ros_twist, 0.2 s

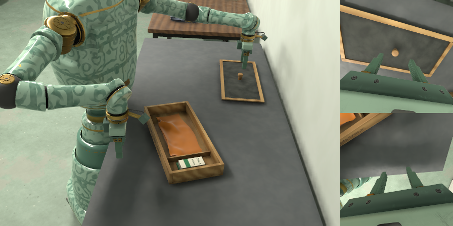R 350 -347 141, 0 0 -100, 50 -86 0, 53. L 500 532 106, 0 -2 -100, 38 -92 2, 70. Base. Camera 881 -1075 897, -36 74 -57, 89 45 2

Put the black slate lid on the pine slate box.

right_twist: {linear: {x: 0.000, y: 0.000, z: 0.000}, angular: {x: 0.00, y: 0.00, z: 0.00}}
right_gripper: {position: 0.053}
left_twist: {linear: {x: -0.019, y: 0.011, z: -0.100}, angular: {x: 0.00, y: 0.00, z: 0.00}}
left_gripper: {position: 0.070}
cmd_vel: {linear: {x: 0.000, y: 0.000}, angular: {z: 0.00}}
